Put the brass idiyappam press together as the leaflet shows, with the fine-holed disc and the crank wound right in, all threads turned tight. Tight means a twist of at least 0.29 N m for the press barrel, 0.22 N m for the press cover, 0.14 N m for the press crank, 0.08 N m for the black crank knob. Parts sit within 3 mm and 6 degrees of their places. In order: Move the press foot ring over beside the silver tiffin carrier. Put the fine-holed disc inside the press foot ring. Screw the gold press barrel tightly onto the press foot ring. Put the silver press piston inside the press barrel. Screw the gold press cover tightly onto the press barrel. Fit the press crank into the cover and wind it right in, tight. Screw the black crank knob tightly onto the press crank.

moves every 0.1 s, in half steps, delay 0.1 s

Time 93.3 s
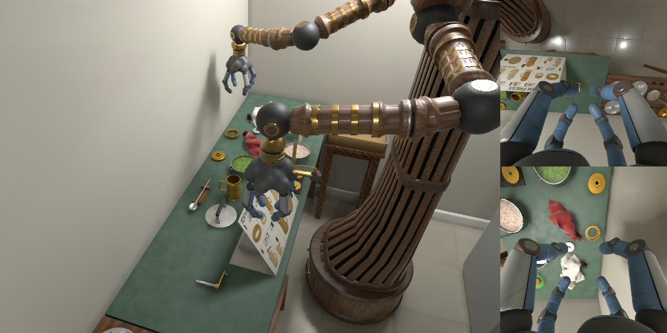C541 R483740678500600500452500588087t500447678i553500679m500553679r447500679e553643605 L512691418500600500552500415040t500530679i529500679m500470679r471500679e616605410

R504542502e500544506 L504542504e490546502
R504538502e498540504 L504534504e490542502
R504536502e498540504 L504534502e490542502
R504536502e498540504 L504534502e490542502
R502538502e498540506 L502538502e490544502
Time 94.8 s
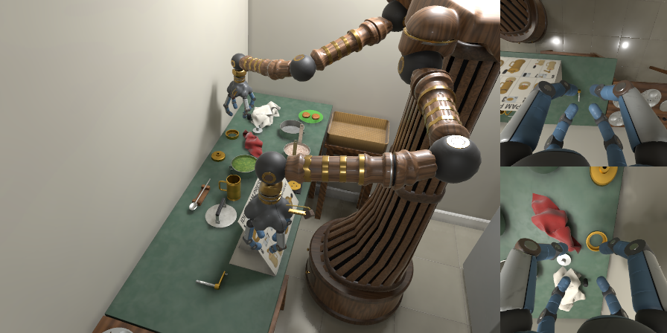C541 R483774678500600500452500588087t500447678i553500679m500553679r447500679e553676605 L512725418500600500552500415040t500530679i529500679m500470679r471500679e616639410

R504542502e500544506 L504542502e490546502
R504538500e500540504 L504536502e492542502
R502534502e498536504 L504532502e492540502
R502534502e498538504 L502534502e490540502
R504534502e498538504 L502532502e490540502
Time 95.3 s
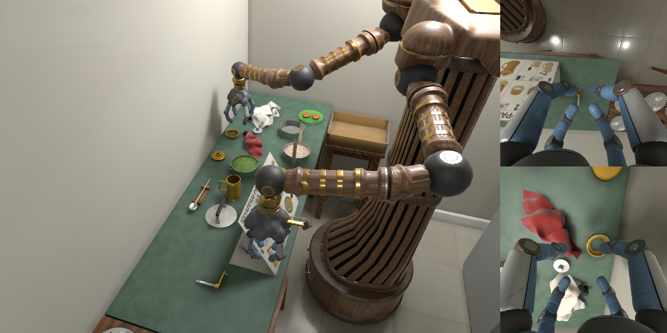C541 R483785678500600500452500588087t500447678i553500679m500553679r447500679e553687606 L512736418500600500552500415040t500530679i529500679m500470679r471500679e616649410

R502526500e498534502 L502524502e492534502
R502516500e496524502 L504514502e492524502
hold
hold
hold
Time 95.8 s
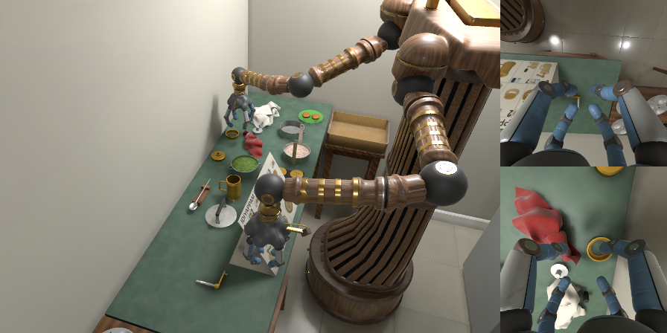C541 R483791678500600500452500588087t500447678i553500679m500553679r447500679e553694605 L512742418500600500552500415040t500530679i529500679m500470679r471500679e616656410

hold
R502500502
R498502504
R482516510
R464534516
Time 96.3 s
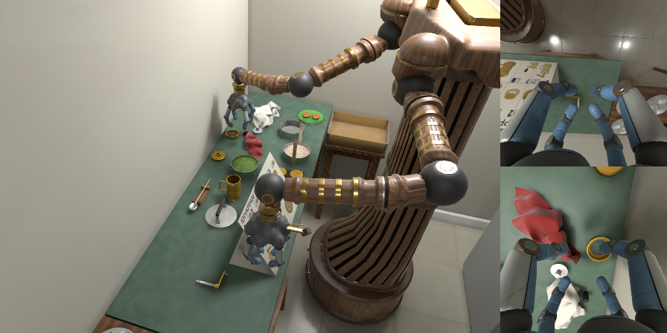C541 R483791678500600500452500588087t500447678i553500679m500553679r447500679e553694605 L512742418500600500552500415040t500530679i529500679m500470679r471500679e616656410

R454550520
R454560520
R472568514 L502498502
R492568506
R500550500
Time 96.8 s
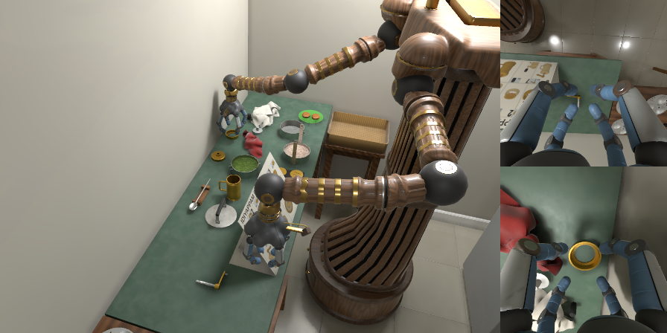C541 R472805682501600500452500588087t500447678i553500679m500553679r447500679e551700623 L512742419500600500552500415040t500530679i529500679m500470679r471500679e616656410

R502532500e502510522
R502516500
R502506502
hold
hold
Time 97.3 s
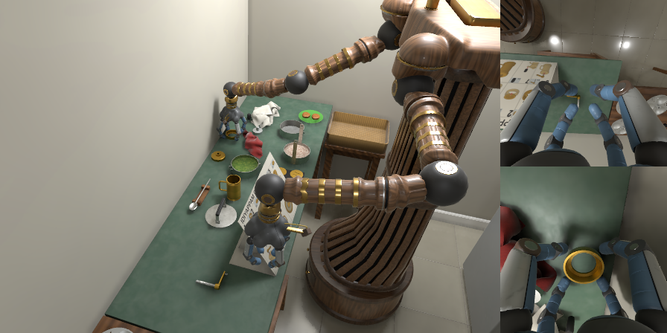C541 R472814682500600500452500588087t500447678i553500679m500553679r447500679e552703627 L512742418500600500552500415040t500530679i529500679m500470679r471500679e616656410

R504500502
hold
Rt500502500i498500500m500498500r502500500
R502496502t500504500i495500500m500495500r505500500
R502492502
R502492502t500504500i495500500m500495500r505500500
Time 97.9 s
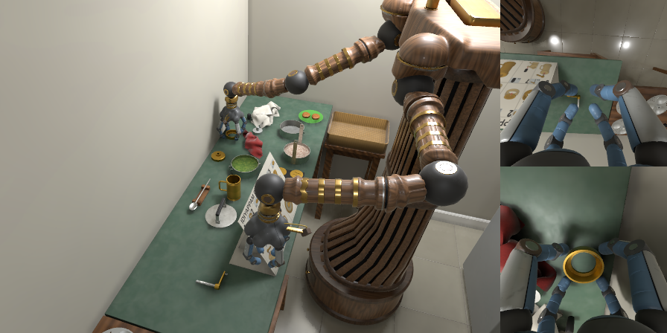C541 R472813682500600500452500588082t500450678i551500679m500551679r449500679e552703627 L512742418500600500552500415040t500530679i529500679m500470679r471500679e616656410

Rt500504500i495500500m500495500r505500500
Rt500504500
Rt500499500i495500500m500495500r505500500
Rt500501500i499500500m500499500r501500500
Rt500504499i495500498m500495498r505500498
R504498502t500508498i490500497m500491497r510500497
Rt500508498i487500496m500488496r512500496
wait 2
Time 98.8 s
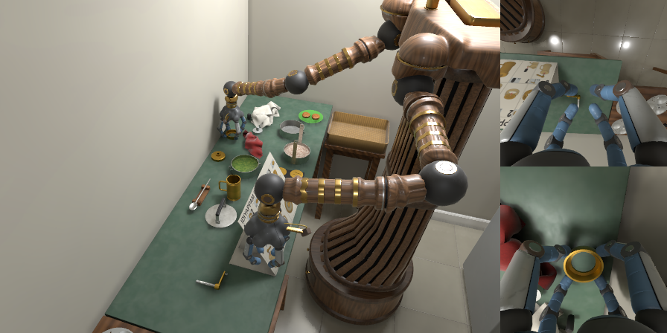C541 R472813683500600500452500588072t500454679i546500679m500545678r455500679e552703627 L512742418500600500552500415040t500530679i529500679m500470679r471500679e616656410

hold
hold
R502496500
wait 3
R502470502500498500500
R504440500500494500500
R510408496500490500500
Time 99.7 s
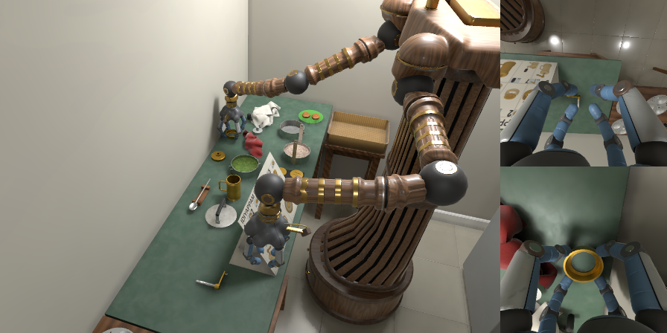C541 R472811683500600500452500588072t500454679i546500679m500545678r455500679e551702626 L512742418500600500552500415040t500530679i529500679m500470679r471500679e616656410

R526396492500486500500e493456438
R556416483500480500500e505470422
R588452473500472498500e525494410
R610480467500468498500e539514408
R618494463500468498500e549522410
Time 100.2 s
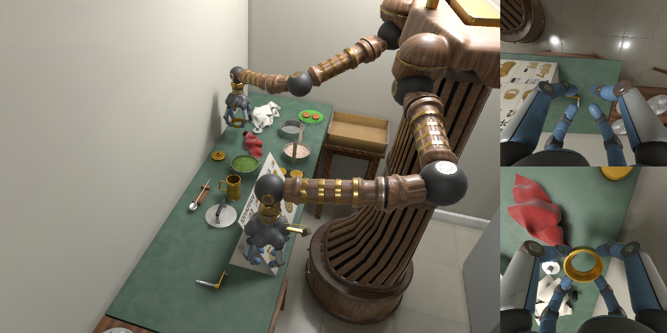C541 R483790679499600500438499578072t500454679i546500679m500545678r455500679e553694605 L512742418500600500552500415040t500530679i529500679m500470679r471500679e616656410

R622502463500468496500e555528417
R622502463500468496500e559528423
R622502463500468496500e565530427
R622504463500468496500e569530433
R606530467498470498500e566538451
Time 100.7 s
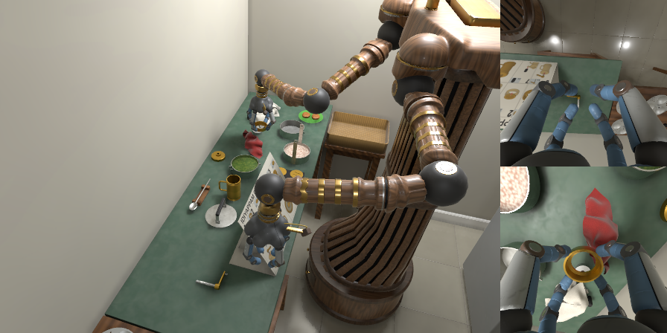C541 R515789668499600501417499556072t500454679i546500679m500545678r455500679e570701581 L512742418500600500552500415040t500530679i529500679m500470679r471500679e616656410

R584564475498474498500e562550471
R552586486500480496500e546550492
R522586496500488498500e526542510
R506566502e510528514
R502542502500498500500t500508497i489501496r511501496e506518510
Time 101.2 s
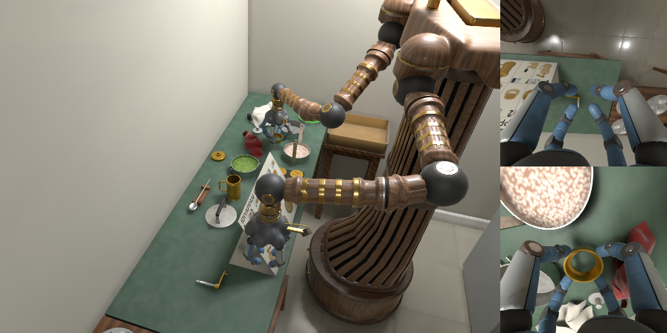C541 R533806662500600500407500537072t500454679i546500679m500545678r455500679e584713574 L512742418500600500552500415040t500530679i529500679m500470679r471500679e615656410

R502520500500498500500e502508506
R502506500
R504500502
hold
hold
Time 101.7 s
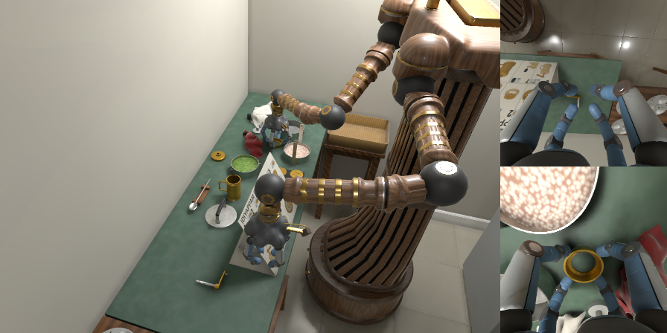C541 R533812662500600500407500536071t500454678i546500678m500545678r455500678e585716576 L512742418500600500552500415040t500530679i529500679m500470679r471500679e616656410

hold
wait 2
R500500502
hold
R502498502
hold
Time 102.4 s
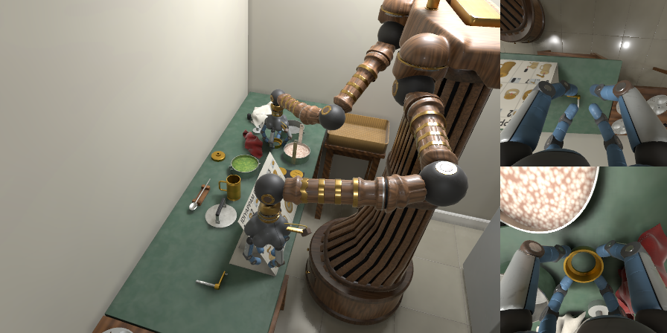C541 R533813662500600500407500536071t500454678i546500678m500545678r455500678e585716576 L512742418500600500552500415040t500530679i529500679m500470679r471500679e616656410

hold
R502500500t500505498i493501498m500493498r507501498
Rt500501500i499500500m500499500r501500500
Rt500499500i501500500m500501500r499500500
Rt500498500i501500500m500501500r499500500
Rt500498500i502500500m500502500r498500500
Rt500497500i502500500m500502500r498500500
Ri503500500m500503500r497500500
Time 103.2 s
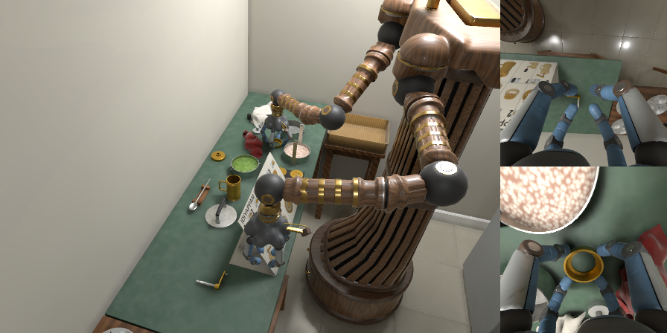C541 R533813662500600500407500536077t500451679i548500679m500548679r452500679e585716576 L512742418500600500552500415040t500530679i529500679m500470679r471500679e616656410

Rm500504500r497500500
Rt500499500i502500500r497500500
Rt500499500
Ri501500500
hold
R502488502500496500500
R502460502500488500500
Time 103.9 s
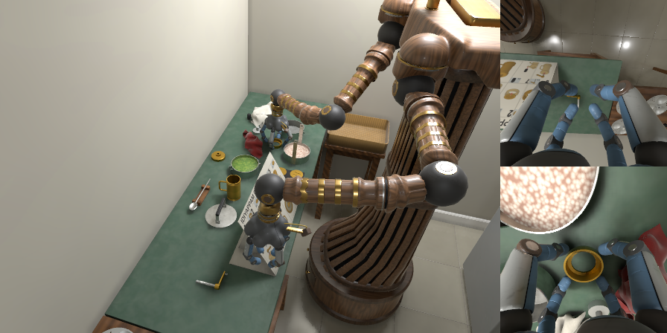C541 R533813662500600500407500536083t500449679i551500679m500551679r449500679e585716576 L512742418500600500552500415040t500530679i529500679m500470679r471500679e615656410

R502428502500480500500
R504396500500472500500e496476482
R502378496498466500500e492470480
R500378484498462498500e496470478
R502396468500452498500e514480472
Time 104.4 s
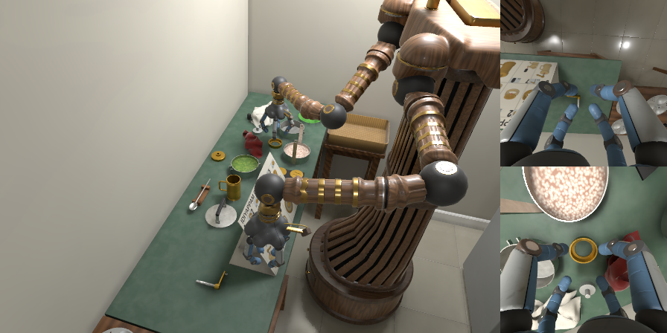C541 R533791662499600500401499515084t500449679i551500679m500551679r449500679e585712572 L512742418500600500552500415040t500530679i529500679m500470679r471500679e615656410

R501426442500434500500e538498464
R501458416500422498500e560516461
R501482394500416498500e578524459
R501496382498414498500e586526463
R499500380498414500500e586526469
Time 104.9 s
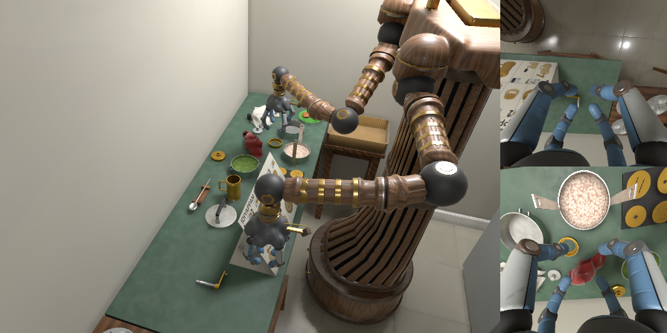C541 R533774643500600501411500454084t500449679i551500679m500551679r449500679e598713562 L512742418500600500552500415040t500530679i529500679m500470679r471500679e615656410

R499502380498414500500e574506465
R499500380498414500500e562484459
R499498380498414500500e560494471
R499498380500414500500e560512487
R499500382500414500500e556520497
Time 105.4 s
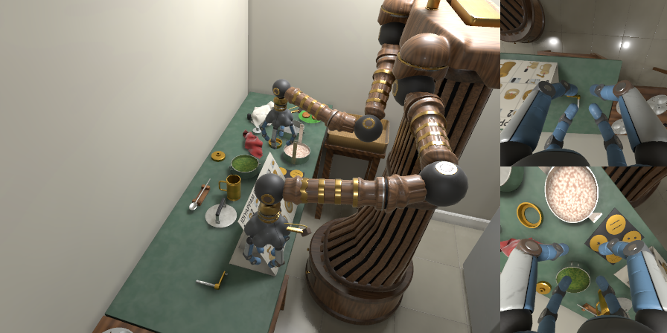C541 R532774609500600500474500403084t500449679i551500679m500551679r449500679e619715553 L512742418500600500552500415040t500530679i529500679m500470679r471500679e615656410

R499502384498416500500e546520500
R501516400498424500500e534520506
R501544434498444500500
R500562468498464500500
R500554492498482500500
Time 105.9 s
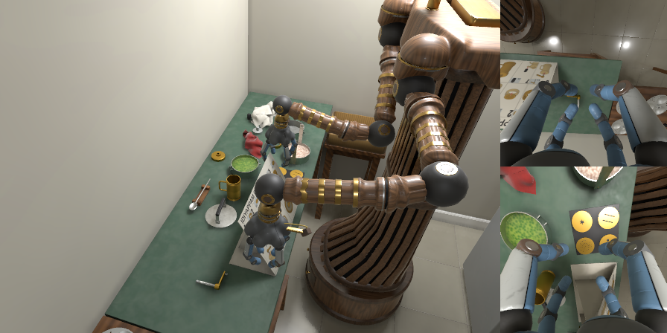C541 R531777582500600501541501409084t500449679i551500679m500551679r449500679e631722554 L512742418500600500552500415040t500530679i529500679m500470679r471500679e615656410

R502534502498492502500
R502516504
R502506502498500500500
hold
hold
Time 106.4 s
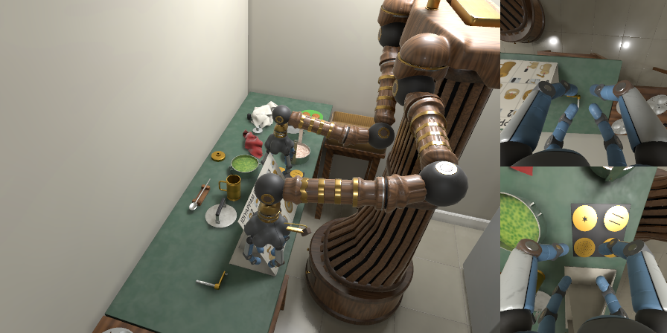C541 R531787580500600500553500415084t500449679i551500679m500551679r449500679e633726558 L512742418500600500552500415040t500530679i529500679m500470679r471500679e615656410

hold
hold
hold
R504524502e502502500
R506550500e506510506
R506566500e508518514
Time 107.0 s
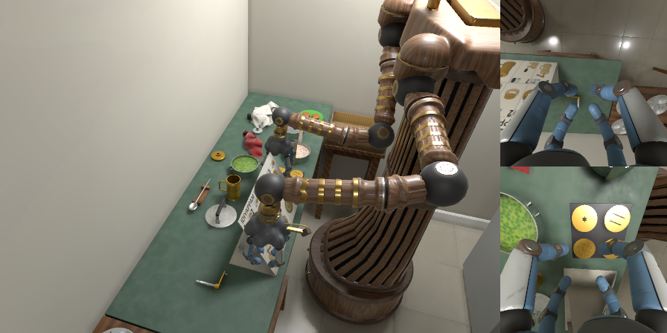C541 R531791580501600500553500415084t500449679i551500679m500551679r449500679e633726558 L512742418500600500552500415040t500530679i529500679m500470679r471500679e615656410

R504572502e506520518
R504572502e504518518
R504562500e502516516
R502544500e500512512
R502528502e500506508
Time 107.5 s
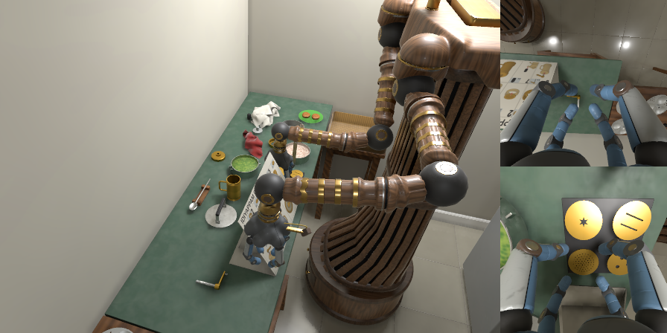C541 R532808580501600500553500415084t500449679i551500679m500551679r449500679e634731562 L512742418500600500552500415040t500530679i529500679m500470679r471500679e615656410

R502514502
R502504502
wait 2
R502500502t500504500i495500500m500495500r504500500
R502498502
Rt500504500r504500500
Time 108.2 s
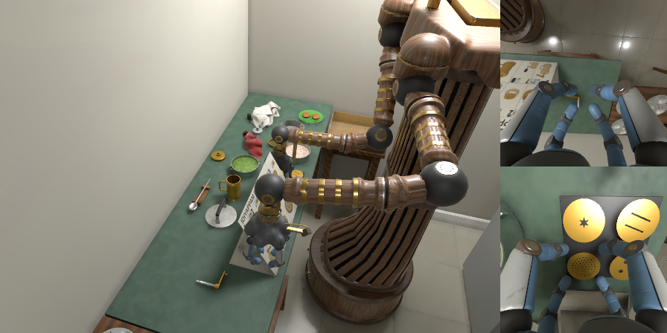C541 R532812579500600500553500415082t500449679i551500679m500551679r449500679e634732563 L512742418500600500552500415040t500530679i529500679m500470679r471500679e615656411

Rt500504500i495500500m500495500r504500500
Rt500504500i495500500m500495500r504500500
Rt500504500i495500500r504500500
Rt500504500i495500500m500495500r504500500
Rt500504500i495500500m500495500r504500500
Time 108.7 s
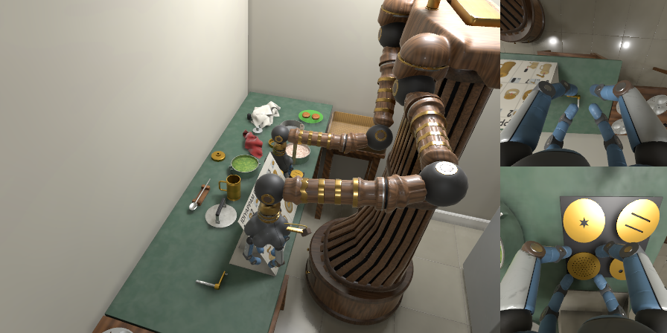C541 R532812579500600500553500415069t500456679i544500679m500544679r455500678e634732563 L512742418500600500552500415040t500530679i529500679m500470679r471500679e615656410

Rt500504500i495500500m500495500r504500500
Rt500499500i499500500m500499500r504500500
Rt500502499i497500498m500497498r502500499
Rt500505498i492500497m500492497r507500497
Rt500507498i490500497m500490497r508500497
Ri491500497m500491497
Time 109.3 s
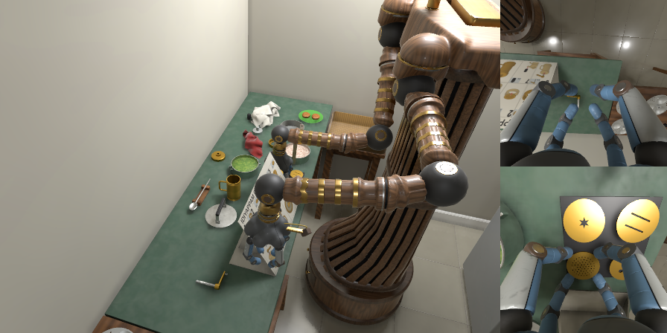C541 R532812580500600500553500415062t500459678i540500678m500540678r459500678e634732563 L512742418500600500552500415040t500530679i529500679m500470679r471500679e615656410

R502492502
R502468502500504502500
R500442510500508502500
R484434548500520500500e466476484
R467444590500532498500e434476491
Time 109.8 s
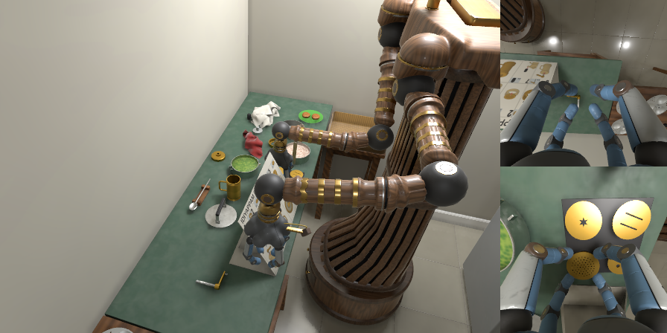C541 R531806580499600500551501414061t500459679i539500679m500539678r459500678e635731562 L512742418500600500552500415040t500530679i529500679m500470679r471500679e615656410

R457458616500536498500e418482505
R455468626500538500500e414486517
R465470632500540500500e418486523
R481472632500540500500e426488527
R501470632500540502500e438492527
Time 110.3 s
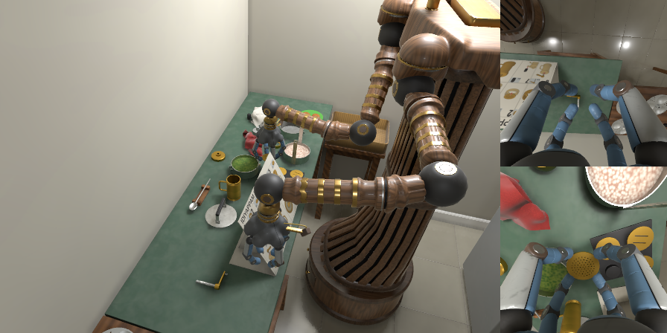C541 R521795610501600500519500402061t500460679i539500679m500539678r459500678e614726564 L512742418500600500552500415040t500530679i529500679m500470679r471500679e615656410

R519470632502540502500e446494528
R535472628502538500500e454498528
R545472624502538500500e458500530
R549474612500534500500e462500528
R545478594500528500500e466500528
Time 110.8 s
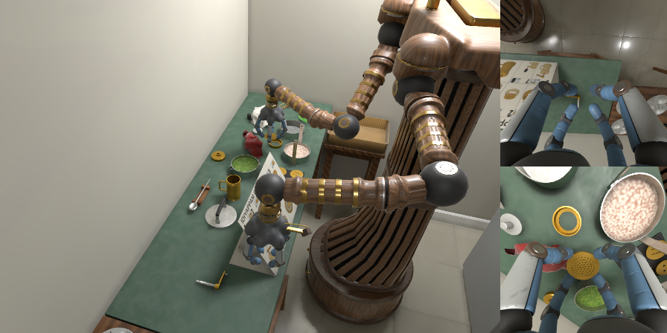C541 R526787645500600500482500402061t500460679i539500679m500539678r459500678e599725572 L512742418500600500552500415040t500530679i529500679m500470679r471500679e616656410

R533486568502520500500e476500522
R522492542502514500500
R510494520
R506496510
hold
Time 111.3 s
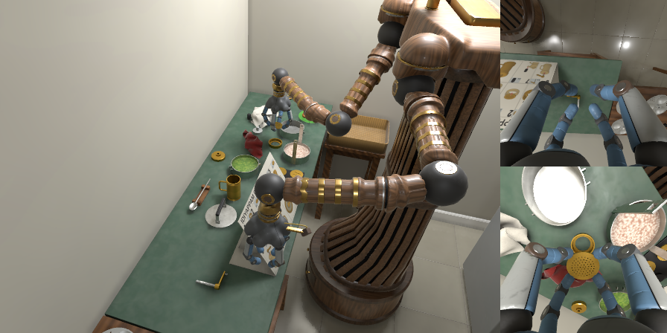C541 R533784662500600500465500406061t500459679i539500679m500539678r459500678e593725578 L512742418500600500552500415040t500530679i529500679m500470679r471500679e615656410

hold
R502500500500502500500
hold
R502498502500500500500
R502502502
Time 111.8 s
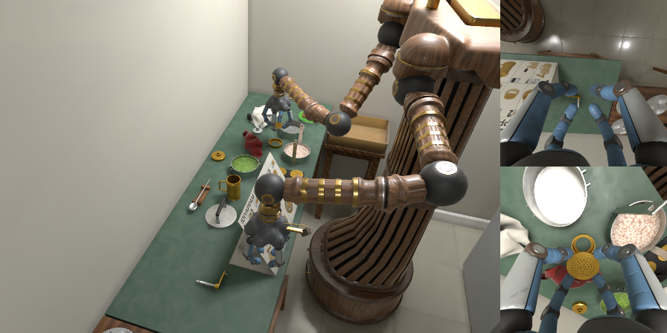C541 R534784662500600500464500407061t500459679i539500679m500539678r459500678e593725578 L512742418500600500552500415040t500530679i529500679m500470679r471500679e615656410

R502522500
R504546500
R506568500e516516504
R504580502e518518506
R504574502e516518508
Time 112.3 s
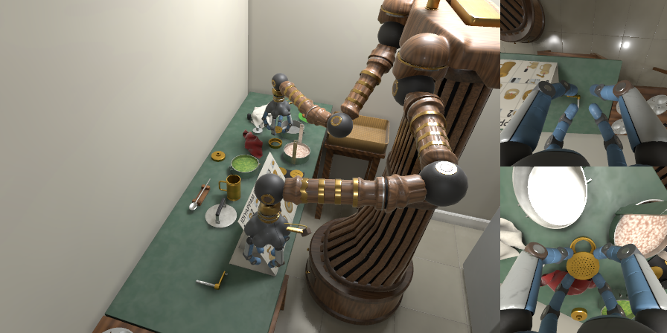C541 R534793662500600500464500407061t500459679i539500679m500539678r459500678e596728579 L512742418500600500552500415040t500530679i529500679m500470679r471500679e615656410

R504558502e512514508
R502540500
R502526502
R502512502
R502504502
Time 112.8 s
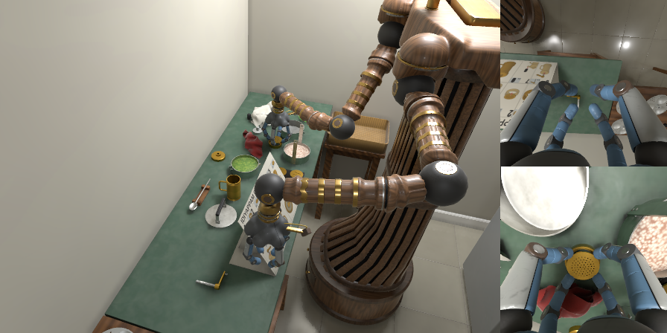C541 R534808662500600500464500407061t500459679i539500679m500539678r459500678e599732581 L512742418500600500552500415040t500530679i529500679m500470679r471500679e615656410

R502500500
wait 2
Rt500504498i494500498m500494498r506499498
Rt500501499i498500499m500498499r502500499
Rt500499500i501500500m500501500r499500500
Rt500499500i501500500m500501500r499500500
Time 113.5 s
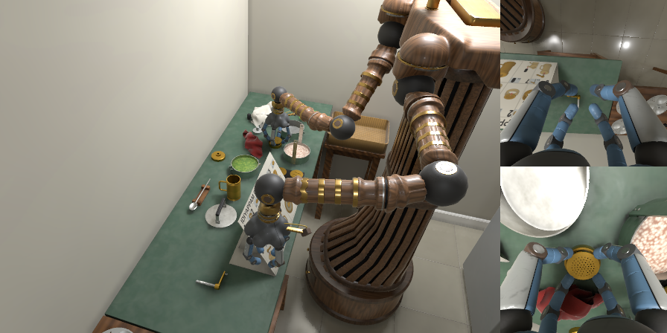C541 R534809662500600500464500407062t500459678i540500679m500540679r458500678e599732581 L512742418500600500552500415040t500530679i529500679m500470679r471500679e615656410

Rt500498500i502500500m500502500r498500500
Rt500498500i502500500m500502500r497500500
Rt500496500i505500500m500505500r496500500
R502500502i505500500r497500500
hold
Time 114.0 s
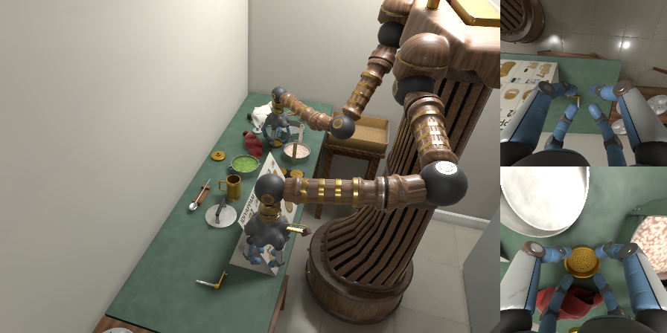C541 R534809662500600500464500407067t500456679i542500679m500543679r455500678e599732581 L512742418500600500552500415040t500530679i529500679m500470679r471500679e615656410

Rm500502500
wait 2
R502494502
R502474502
R502450500
R502432500e484478488
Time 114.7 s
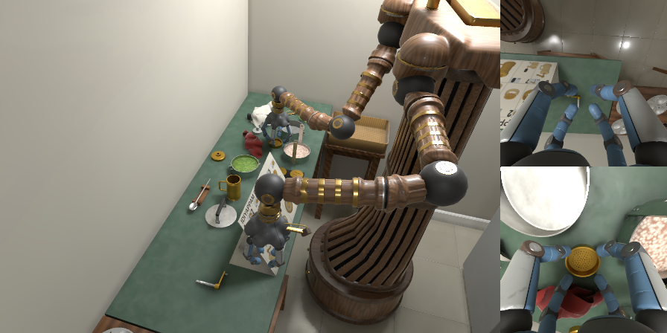C541 R534806662500600500464500407073t500454678i546500679m500546679r454500678e599732581 L512742418500600500552500415040t500530679i529500679m500470679r471500679e615656410

R502428502e480476488
R502444502e484482492
R502464502
R502480502
R502492502
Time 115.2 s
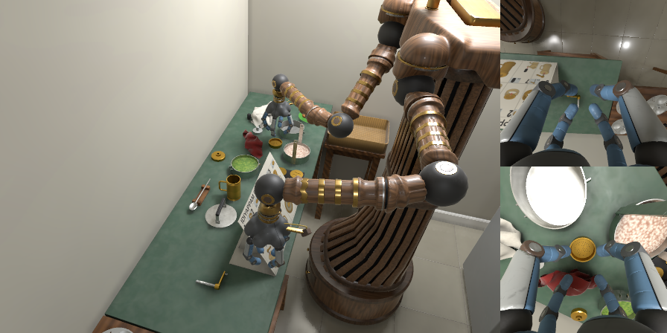C541 R534791662500600500464500407073t500454678i546500679m500546679r454500678e596728578 L512742418500600500552500415040t500530679i529500679m500470679r471500679e615656410

hold
hold
R502474502
R502452502
R502452502e482480492
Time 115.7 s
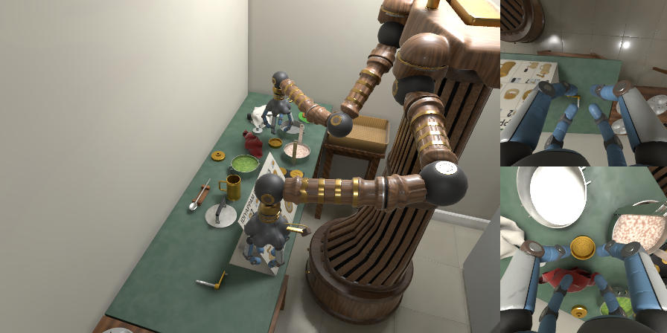C541 R534786662500600500464500407073t500454678i546500679m500546679r454500678e595727578 L512742418500600500552500415040t500530679i529500679m500470679r471500679e615656410

R504464502e476470486
R502478502e482476488
hold
hold
hold
B500501500
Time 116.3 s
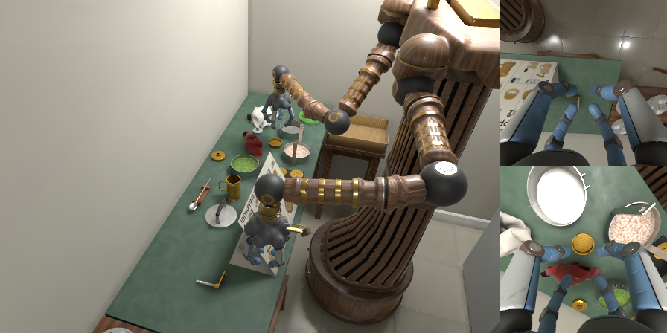C541 R534780662500600500464500407073t500454678i546500679m500546679r454500678e591722576 L512742418500600500552500415040t500530679i529500679m500470679r471500679e615656410

B500507504
B499517510
B498529516
B497537520
B497540522
